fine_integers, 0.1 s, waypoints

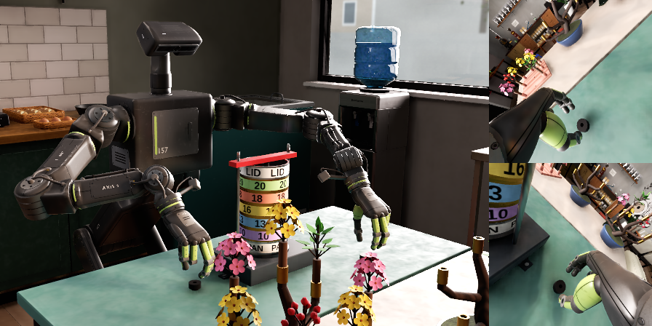R 501 -219 53, 0 0 -100, 99 16 0, 45, tips 15 17 125, 24 77 125, 6 77 125, -10 40 66, -22 39 60. L 647 235 57, 0 2 -100, -99 14 0, 44, tips 15 -17 124, 24 -77 125, 6 -77 125, -10 -41 66, -22 -40 59. Base. Camera 1531 -946 587, -74 63 -22, 65 76 1
50123,-21851,5265,20397,23859,-10,4480,1512,1688,12477,2380,7660,12535,643,7676,12535,-1012,4001,6627,-2163,3869,5957,64719,23531,5714,-20471,23674,203,4443,1488,-1728,12409,2364,-7651,12538,623,-7690,12528,-963,-4066,6630,-2167,-3959,5910,0,0,0

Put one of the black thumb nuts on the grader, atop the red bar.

50136,-21815,5232,20395,23863,-11,4546,1507,1714,12475,2375,7684,12531,640,7682,12532,-1019,4006,6596,-2136,3867,5967,64014,23473,3714,-20559,23690,86,4411,1495,-1716,12407,2360,-7644,12535,618,-7731,12522,-963,-4066,6641,-2131,-3965,5828,-8,4,0
